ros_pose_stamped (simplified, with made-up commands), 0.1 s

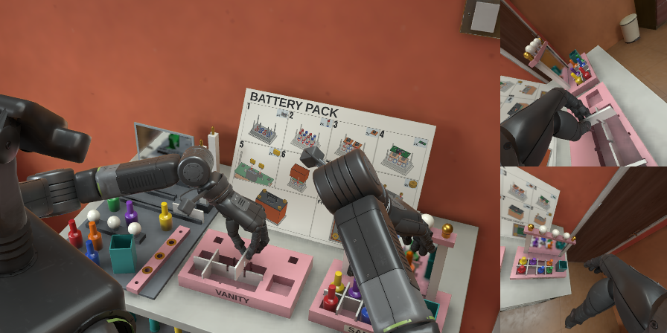R 459 -292 343, -1 0 -100, 96 -26 0, 96, tips 15 -12 123, 21 106 124, 4 106 125, -13 107 122, -28 104 102. L 513 48 89, 0 -8 -100, -41 91 -7, 0, tips 15 -38 124, 24 -51 125, 6 -54 125, -10 -42 56, -22 -42 51. Camera -201 -626 1039, 59 55 -59, 68 -73 -1
right_pose: {position: {x: 0.4588, y: -0.2923, z: 0.3428}, orientation: {x: -0.794, y: -0.607, z: 0.003, w: 0.001}}
right_gripper: {position: 0.0960}
right_thumb: {thumb_x: 0.0150, thumb_y: -0.0120, thumb_z: 0.1231}
right_index: {index_x: 0.0211, index_y: 0.1056, index_z: 0.1242}
right_middle: {middle_x: 0.0040, middle_y: 0.1063, middle_z: 0.1253}
right_ring: {ring_x: -0.0125, ring_y: 0.1067, ring_z: 0.1216}
right_little: {little_x: -0.0281, little_y: 0.1044, little_z: 0.1022}
left_pose: {position: {x: 0.5135, y: 0.0483, z: 0.0885}, orientation: {x: 0.208, y: -0.977, z: 0.038, w: 0.006}}
left_gripper: {position: 0.0000}
left_thumb: {thumb_x: 0.0147, thumb_y: -0.0383, thumb_z: 0.1239}
left_index: {index_x: 0.0244, index_y: -0.0513, index_z: 0.1254}
left_middle: {middle_x: 0.0058, middle_y: -0.0536, middle_z: 0.1248}
left_ring: {ring_x: -0.0099, ring_y: -0.0423, ring_z: 0.0559}
left_little: {little_x: -0.0218, little_y: -0.0416, little_z: 0.0507}

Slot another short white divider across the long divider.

left_pose: {position: {x: 0.5142, y: 0.0475, z: 0.0824}, orientation: {x: 0.226, y: -0.973, z: 0.039, w: 0.014}}
left_thumb: {thumb_x: 0.0167, thumb_y: -0.0500, thumb_z: 0.1199}
left_index: {index_x: 0.0215, index_y: -0.0442, index_z: 0.1226}
left_middle: {middle_x: 0.0054, middle_y: -0.0479, middle_z: 0.1220}
left_ring: {ring_x: -0.0104, ring_y: -0.0418, ring_z: 0.0564}
left_little: {little_x: -0.0214, little_y: -0.0416, little_z: 0.0506}
